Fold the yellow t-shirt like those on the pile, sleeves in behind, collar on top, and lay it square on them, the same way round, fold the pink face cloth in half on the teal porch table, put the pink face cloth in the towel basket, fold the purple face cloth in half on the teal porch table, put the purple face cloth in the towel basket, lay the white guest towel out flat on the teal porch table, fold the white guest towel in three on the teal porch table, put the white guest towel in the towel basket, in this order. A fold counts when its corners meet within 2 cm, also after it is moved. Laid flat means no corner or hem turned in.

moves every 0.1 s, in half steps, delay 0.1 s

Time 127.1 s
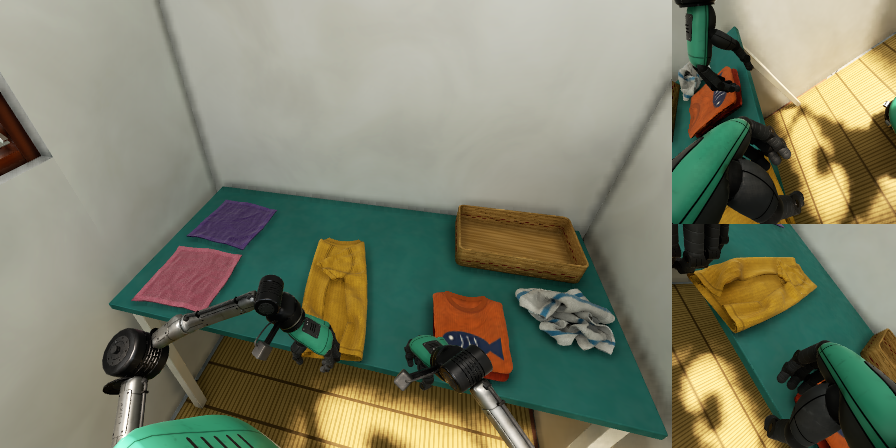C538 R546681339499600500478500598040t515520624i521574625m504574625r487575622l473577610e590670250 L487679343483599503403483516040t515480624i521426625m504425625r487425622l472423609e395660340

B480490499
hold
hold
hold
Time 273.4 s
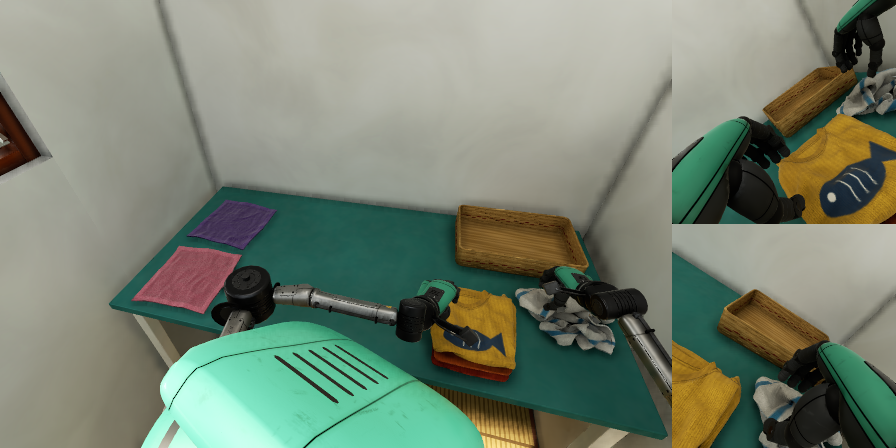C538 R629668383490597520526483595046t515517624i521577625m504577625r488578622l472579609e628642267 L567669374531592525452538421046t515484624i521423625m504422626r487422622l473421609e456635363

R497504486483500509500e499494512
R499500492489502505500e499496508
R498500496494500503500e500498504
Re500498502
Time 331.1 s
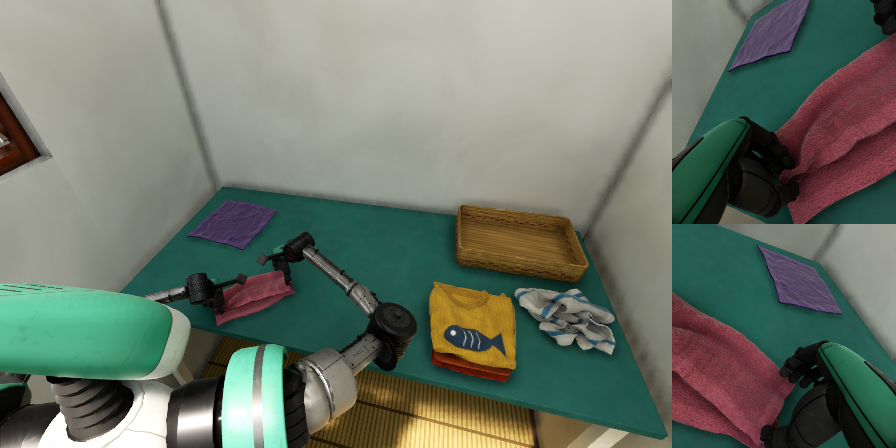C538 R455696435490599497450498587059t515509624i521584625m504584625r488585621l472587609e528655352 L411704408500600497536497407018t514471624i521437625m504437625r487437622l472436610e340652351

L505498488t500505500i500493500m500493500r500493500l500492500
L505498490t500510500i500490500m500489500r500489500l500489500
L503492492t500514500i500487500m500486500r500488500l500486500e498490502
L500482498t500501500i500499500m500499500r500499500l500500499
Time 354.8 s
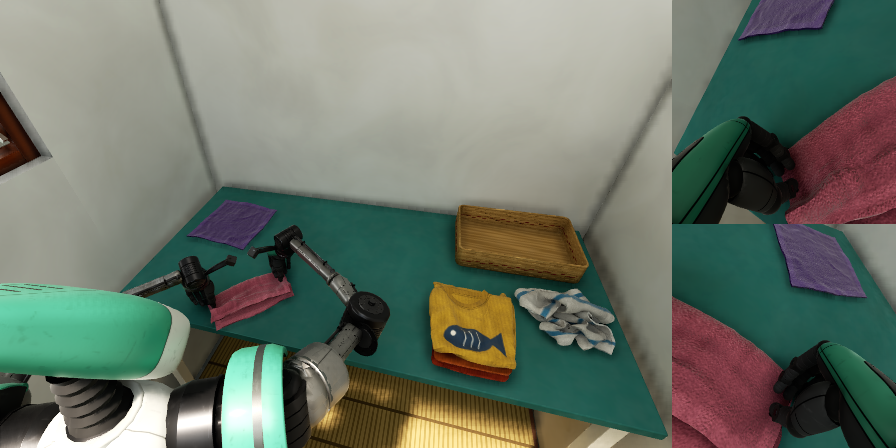C538 R451704440500598483452515586010t515534624i521560625m504559625r487560622l473562610e516657361 L402704413508599487553484416009t515466624i521441625m504441625r487440621l473438609e340653351

R500504498 L500504500
R500504498 L500504498
R500504498
R500504500 L500504500
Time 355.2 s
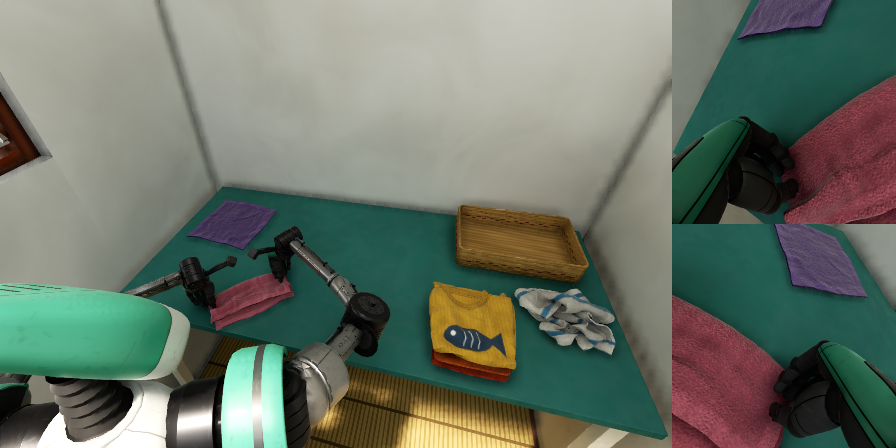C538 R451704439500599483452515586010t515534624i521560625m504559625r487560622l473562610e516657361 L402705413508599487553485416010t515466624i521441625m504441625r487440621l473438609e340654350

hold
Ri501500500 Li500499501
Lm500499501
hold
Rm499501500
Rt500498500i500503501m499504500r500503500l500503500 Lt500503500i500495500m500496500r500497500l500497500
R502504502502500502500 L504502502504502502500i500494500m500495500
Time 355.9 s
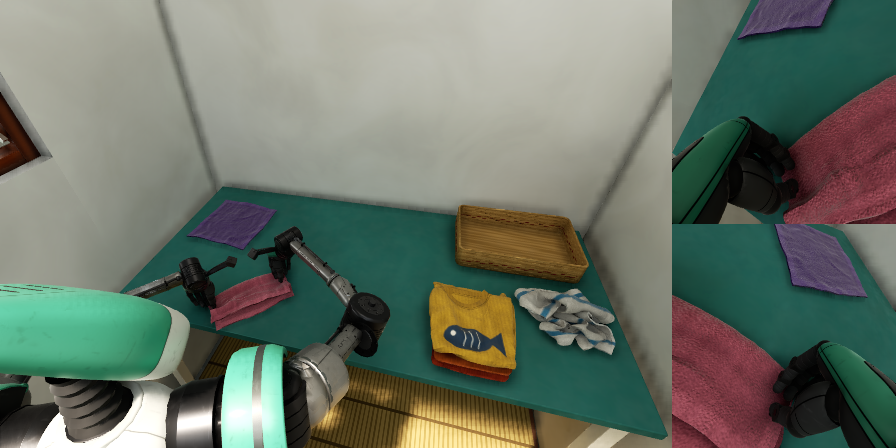C538 R451705440500599483452515586011t515533624i521560625m504559624r487561622l473563610e516657361 L402705413508599487553485416012t515467624i521441625m504440625r487438621l473437609e340654350

R504504504506502505500t500497500i500504501m500505501 L506502503508502505500i500494501m500495501
R505504507508502505500t500496500i500506500m500507501r500503500l500503499 L506502505509500507500t500505500i500491501m500492501r500496500l500496500
R505504509508500505500t500498500r500502500l500501500 L505502507508500505500t500504500r500497500l500497500
R507504509506500503500t500495500i499509500m500510501r500505500l500504500 L505504509506500503500t500507500i500488500m500490500r500494500l500494500
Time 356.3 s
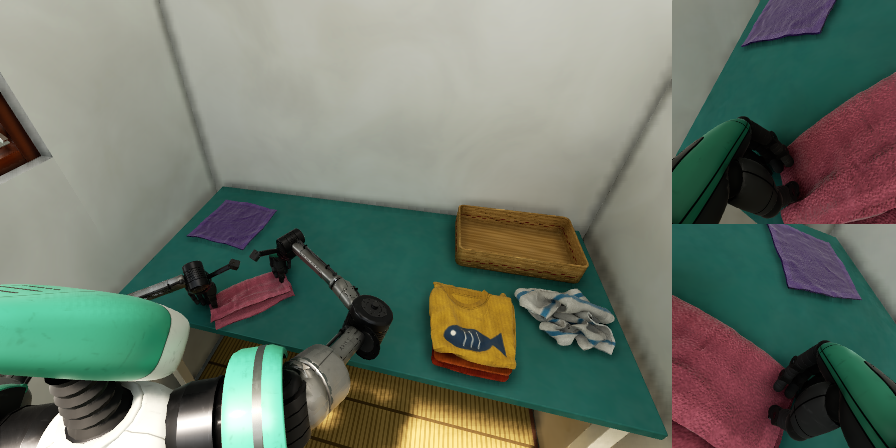C538 R451705441496599488452509587018t515531624i521563625m504563624r487564622l473566609e517658359 L403705414504600493552492415021t515471624i521435625m504434625r487435621l472433609e341654351

R505506509504500502500t500497500m500508502r500503500 L505504509506500503500t501504500i500492500m500494500r500497500l500497500
R505506509504500502500t500493500i499510500m500511502r500505500l500505500 L505504507504500502500t501509500i500488500m500490500r500493500l500493500
R505506509504500502500t500494500i500507500r500503500 L505504507504500502500r500496500l500496500
R506506503t500491500i500509500m500511502r500505500l500505500 L506504503504500502500t500512500i501488500m501490500r500493500l500493500
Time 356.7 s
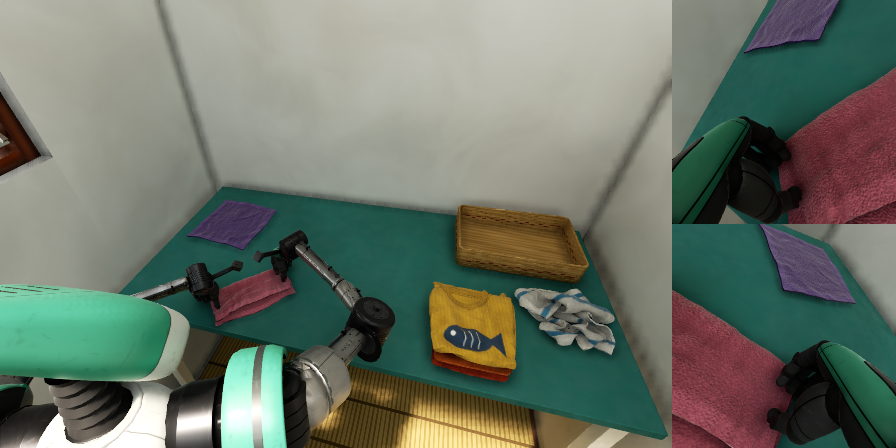C538 R452705442495599491452505588031t515525624i520571625m504570625r487569622l473571609e518658358 L404705415503600496552496415038t515478624i521425625m504425625r487428621l472426609e343654352

R504506498502500502500t500492500i500507500m500510501 L504504498t500510500
R504506496t500490500i500508500m500511501r500505500l500505500 L504502496502500502500t500512500i501489500m501491500r500494500l500493500
R505506494502500500500t500491500i500507500m500511501r500505500l500505500 L505504494t500510500i500491500m500493500r500495500l500494500
R505506494502500500500t500492499i501507500m500511501r500505500l500505500 L505504494502500502500t500510500i500490500m500492501r500494500l500494500
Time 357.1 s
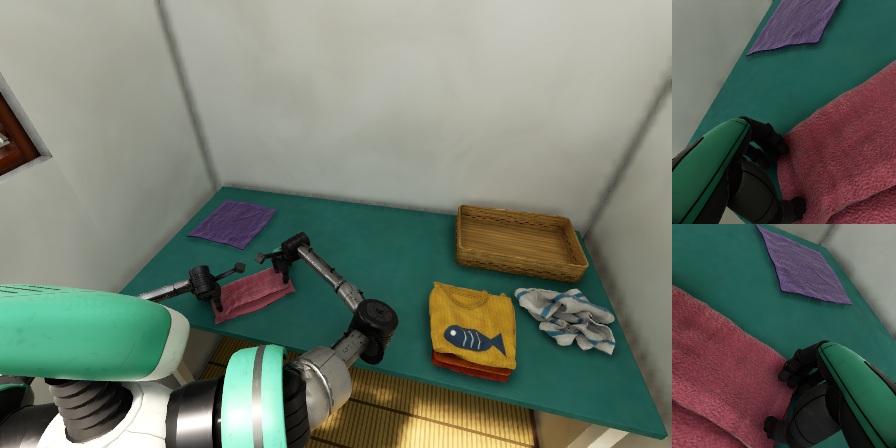C538 R453705442494600494452503588048t515516624i521579625m504578625r487575622l473577610e520659357 L406706414501600498552498415059t515490624i521415625m505416625r487421621l472419609e343654352

R502506496t501492499i501508500m500511501r500506500l500506500 L503504494t500509500i500491500m499493501r500493500l500494500
R502504496500500502500r500504500 L503504494t500509499i500492499m499493500r500494500l500495500
R502504496t500493500i500506500m500510501r500505500l500505500 L503504494500500500500t500509499i500492499m499492499r500494500l500495499
R505506494500500500500 L505504494502500500500r500495500l500496499
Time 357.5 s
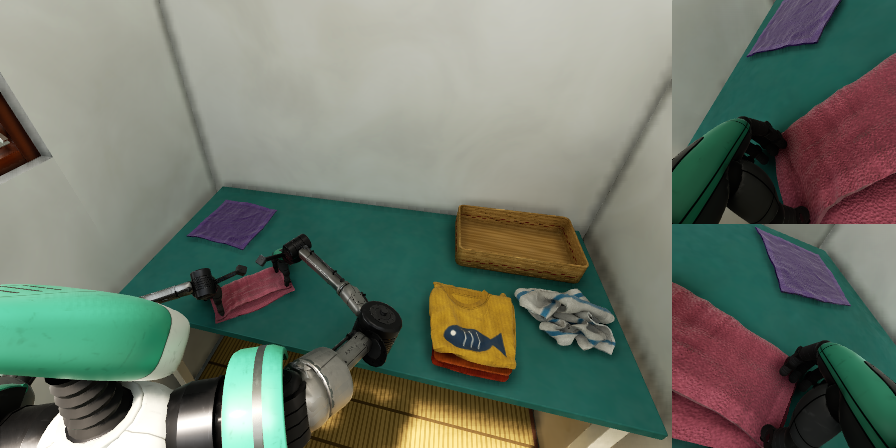C538 R454705441492600495452501588063t515508623i521586625m504586625r487581622l473583610e522659356 L406706413500600499552499415075t515498623i521407624m504409625r487414621l472411609e343655352

R505506494500500500500t500499500m499507500r500501500l500500499 L503504494t500508500i500493500m500492500r500494500l500495498
R503506494500500500500t500502500i500499500m499502500l500499500 L503502494i500495500
R503506494500500500500t500500501i500499501m500499500r500506500l500506500 L505502494t500507500i500494500m500493501r500494500l500495498
R505506494m500497501r500506500 L505504494500498502500
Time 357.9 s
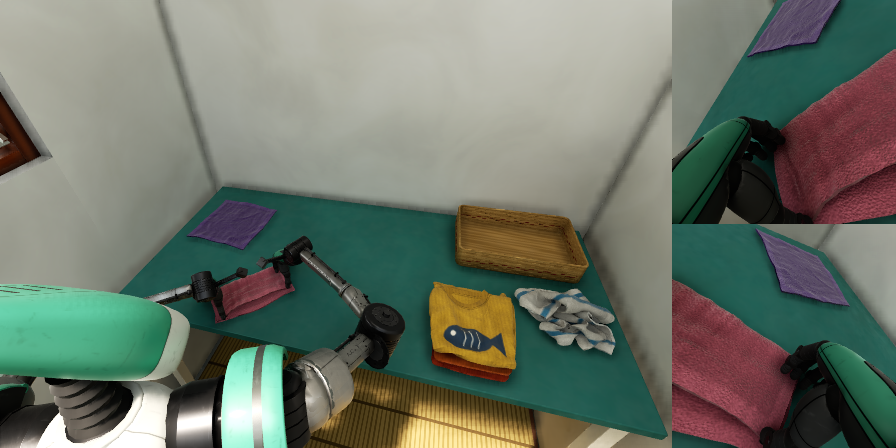C538 R454705440492600496452499588067t515508624i521588625m504590625r487583622l472586609e523659354 L407706412500600500552500415090t515506624i521400624m504402625r487407622l472406607e343655352

R505506494500500500500t500498501i500499501 L505504492i500499500l500498499
Ri500498500m500497501 L503502494500500500500t500490502i500506501m500502500r500503500l500503501
Rm500497500 L500502498t501476502i499515502m500508500
Rt500498500 Lt501462499i499522502m500513500
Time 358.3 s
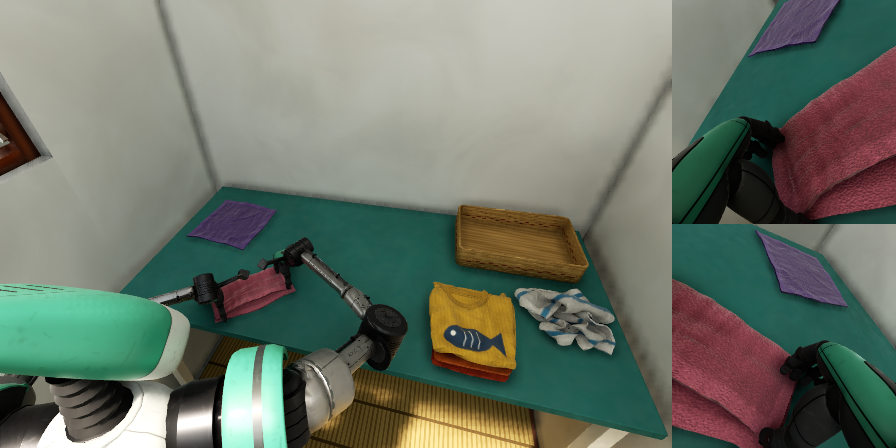C538 R454705439492600497452498587066t515507625i521587626m504588625r487588622l473590609e524659354 L408706411499600501553501415081t515498625i521403625m504401625r487407622l472406607e344655352

Rm500497500 Lt500503499i500502500m500503500r500497500l500497499
R500500500500500500500 Lt500499499i500507500m500506500r500501500l500501501
R502498496508500505500 Lt500488497i500516499m500512500r500507500l501507502
R505500492519502512500i500499500m500497500r500499500l500498500 Lt501481497i500516499r500514500l501513502
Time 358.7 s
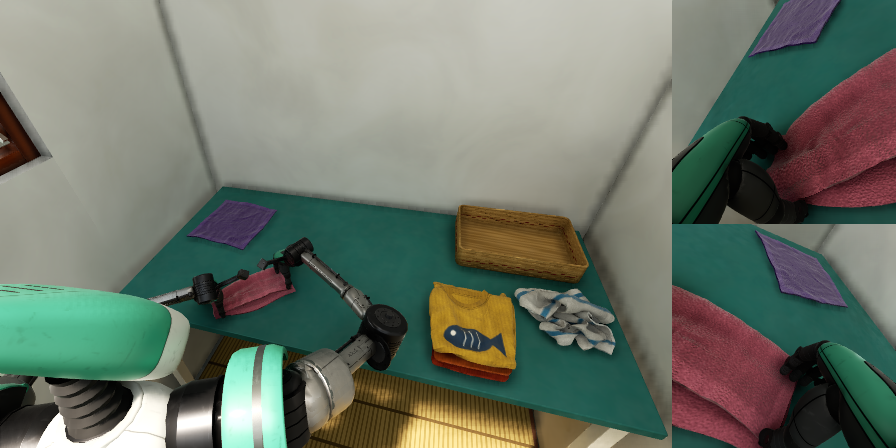C538 R454705439491600500452496587066t515506625i521587625m504586625r487588622l473590609e525659353 L408706411499600501553501415056t515484625i521414626m504412625r487409622l472408608e344655352

R507500487519502512500t500504500i500495500m500495500r500495500l500494500 Lt500492499i500509499m500507500r500512500l500512501
R508502483509500507500t500505500i500494500m500494500r500494500l500494500 Lt499500500i500506499m500505500r500512500l500512500
R510506481t500509500i500490500m500490500r500490500l500490500 Lt499503501m500504500r500509500l500509500
R510508481t500511500i500488500m500489500r500488500l500489500 Lt500503501i500504500
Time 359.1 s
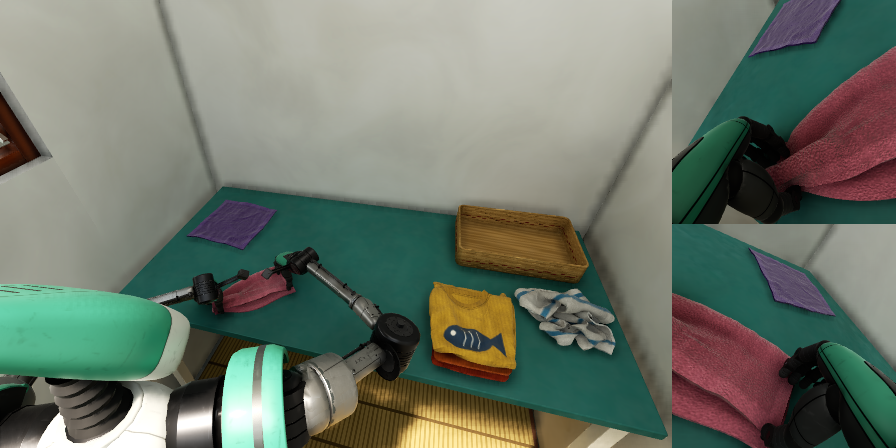C538 R456704436485599508452485587051t515514624i521580626m504579625r487581622l473582609e531659347 L408706411499600501553501415037t515475623i521424625m504422625r487425622l473424609e344655352

R507508489490500497500t500509500i500493500m500495500r500490500l500495500 Lr500504500
R502510498477500492500t500502500i500494500m500496500l500496500 Lr500503500l500502500
R498508504479500492500t500502500 Lt500501500m500501500
Rt501508498i500493499m500496499r500494500l500493500
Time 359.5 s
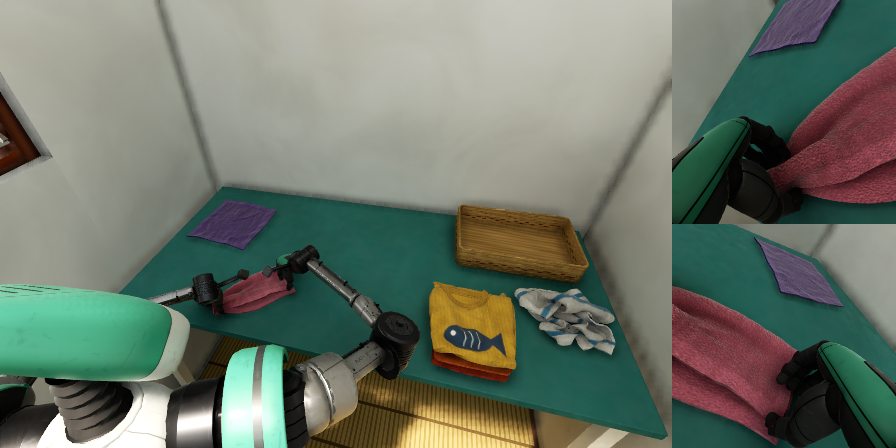C538 R457705435489599497452498588034t515522624i521570626m504572625r487571622l473574609e528658350 L408706411499600501553501415038t515478624i521426625m504424625r487430622l473427609e344655352

Rt502524493i499486496m500492498r500494500l500493500 Lt500501500m500501500l500501500
Rt503529490i499484495m500490497r500494500l500494500
Rt501515496i500491498m500494499r500496500l500496500
R500504500t500499501i500498500r500496500l500496500 Lt500501500
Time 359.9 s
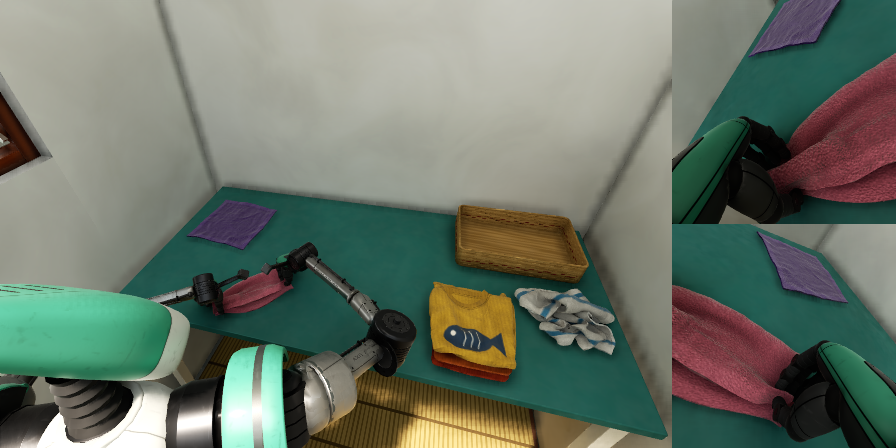C538 R457705435489599497452498588007t517541620i521561623m504564623r487564622l473567609e528658350 L408706411499600501553501415039t515479624i521426625m504424625r487430622l473428609e344655352

Rt499496502i500498500m500499501r500496500l500496500
R500506500t499494502i500499500m500499501r500496500l500496500
Rt499494502i500500501
Rt499494502i500501501m500500501l500498500
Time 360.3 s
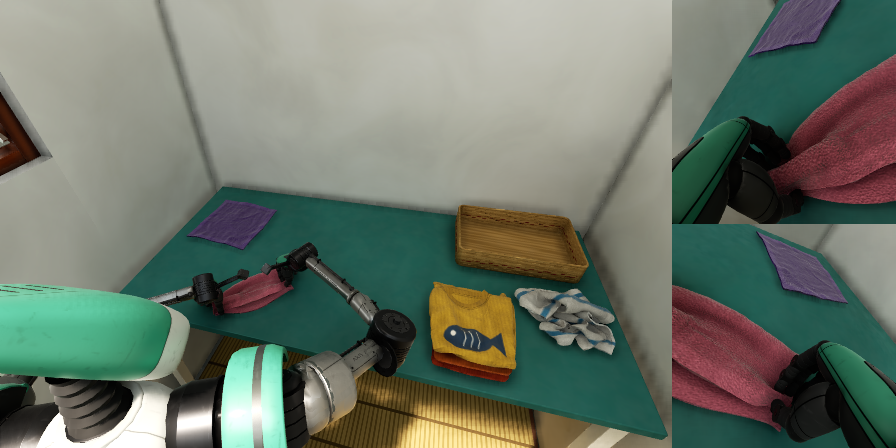C538 R457705435489599497452497588012t516534622i521560624m504563624r487559622l472561609e528658350 L408706411499600501553501415040t515480624i521426625m504424625r487430622l473428609e344655352

Rt499495502i500502501r500499500
R500508498l500499500
Rt500496501r500499500
Rm500500501l500499500
Rr500499500
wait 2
Rt499497501
R500508502t499496501i500503501m500502501r500503500l500503500
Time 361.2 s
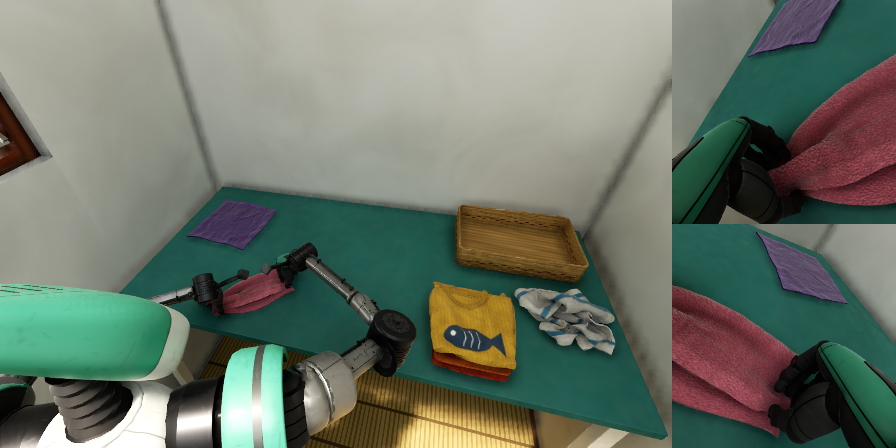C538 R457705435489599497452497588016t516531623i521561624m504563624r487558622l472560609e528658350 L408706411499600501553501415040t515480624i521426625m504424625r487430622l473428609e344655352

Ri500504501r500506500l500506500
R500508504i500505501m500504501r500508500l500508500
R498508504t499499501i501503501m500502501r500504500l500504500
R498508504t499499501
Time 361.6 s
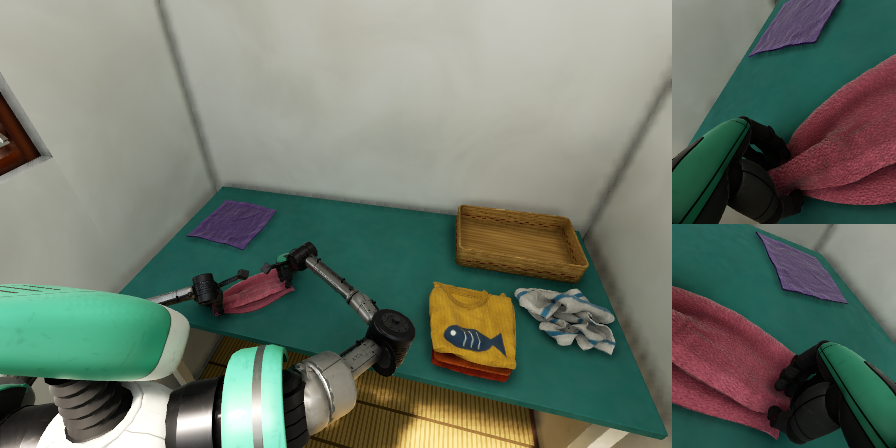C538 R456705435489599497452498588019t515529624i521563625m504564624r487565622l472567609e527659350 L408706411499600501553501415040t515480624i521425625m504424625r487430622l473428609e344655352

R497508506t499502501i500499501m500499502r500498500l500498500
Rt500507498i500497499m500501500r500495500l500494500
R497508506t502521493i500491497m500497499r500494500l500494500
Rt503532487i499485494m500494497r500495500l500495500
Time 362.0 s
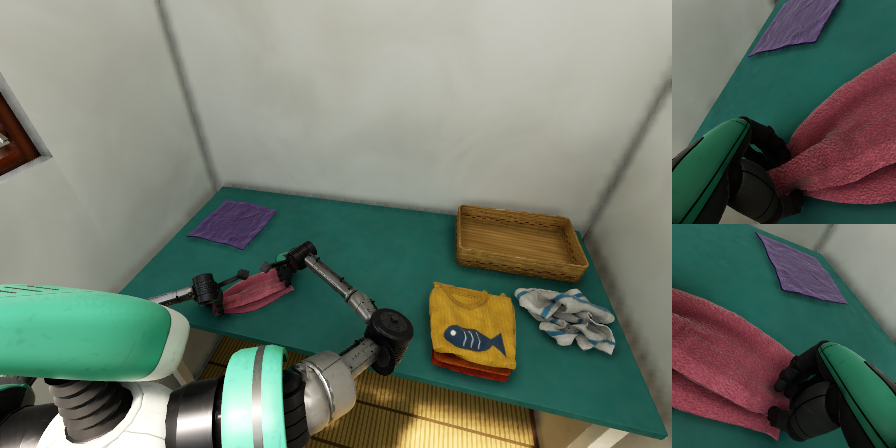C538 R456705436489599497452498588006t516538622i521559624m505561623r487560622l472561609e527659351 L408706411499600501553501415040t515480624i521426625m504424625r487430622l473428609e344655352

R497508506t504532485i499483494m500492498
R497506508t504531484i499482493m500492498
R497506508t504531482i499481492m500492497r500499500l500499500
R497508506t504532481i499480491m500491496r500498500l500498500
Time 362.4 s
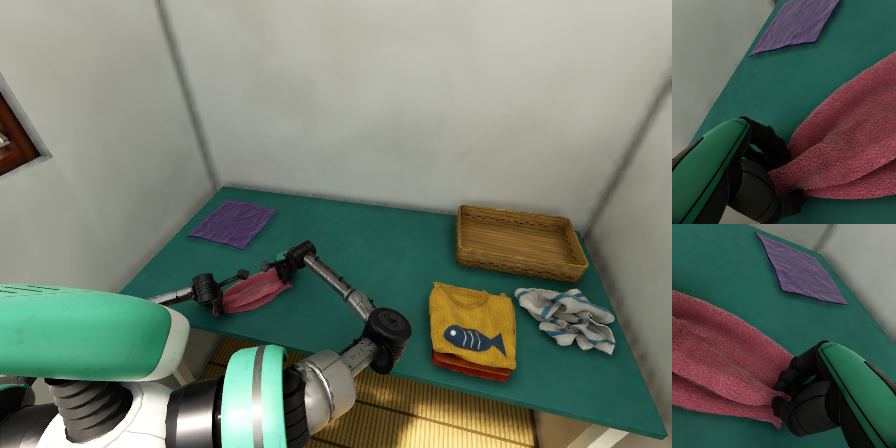C538 R455705437489599497452498588003t516542622i520559624m504560624r487558622l472560609e526659352 L408706411499600501553501415040t515480624i521426625m504424625r487430622l473428609e344655352

Ri500479491m500490496r500497500l500497500
Rt505532481
Ri497479491
Rt504533481i491485493m501489496r500498500l500499500
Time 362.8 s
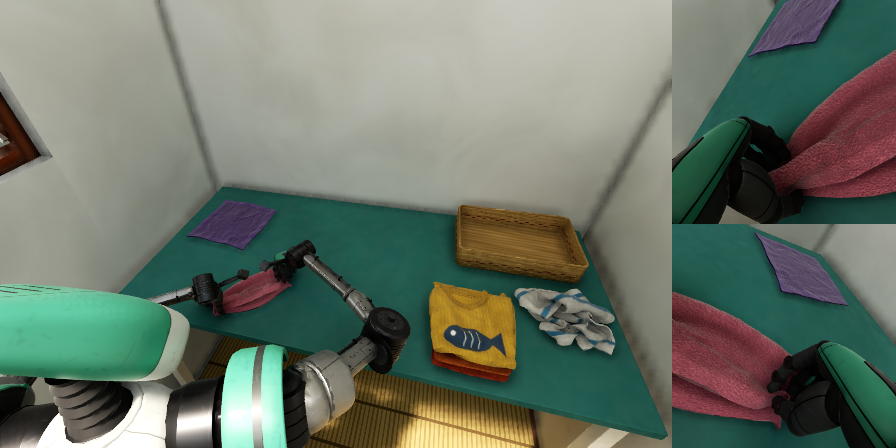C538 R455705438489599497452497588000t515543622i527554624m503559624r487555622l472557609e525659352 L408706411499600501553501415040t515480624i521426625m504424625r487430622l473428609e344655352

Ri492485493
Ri496482492m501489496l500499500
Ri498480491m501488496
Rt506532481l501499500
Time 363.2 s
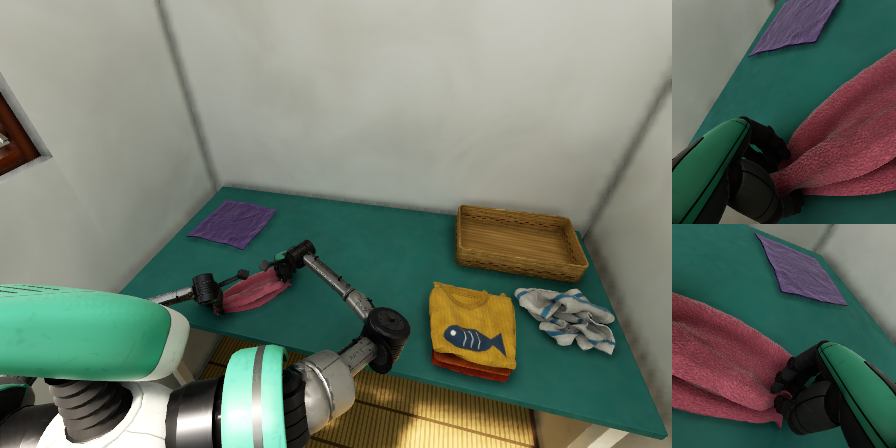C538 R455705438489599497452497588000t514543622i524555624m503559624r487553622l472556609e525659352 L408706411499600501553501415040t515480624i521426625m504424625r487430622l473428609e344655352

Rr500499500
R500500502500500500500t506533480m501488495l500499500
R502500502498500500500
R502500502i496480491
R502492502
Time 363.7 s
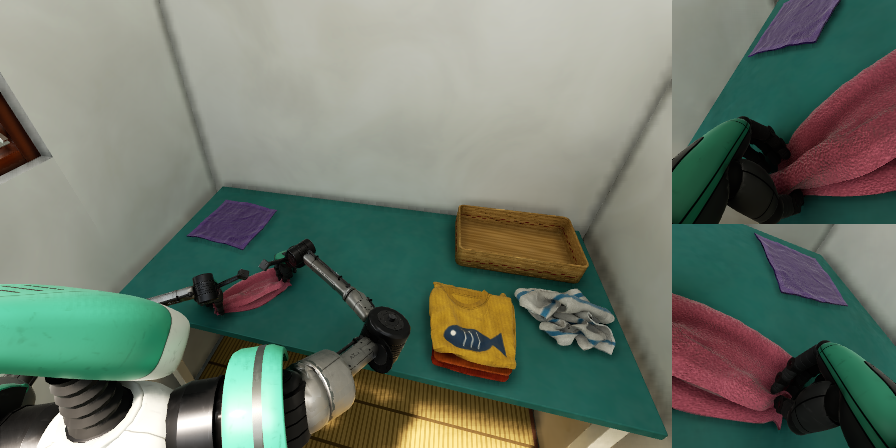C538 R455705438489599497452498588000t514543622i523555625m503559624r487553622l472555609e525659352 L408706411499600501553501415040t515480624i521426625m504424625r487430622l473428609e344655352

R502484502
R500476502i498479490m502487495r500499500l500499500
R500470504t508534480
R500468504
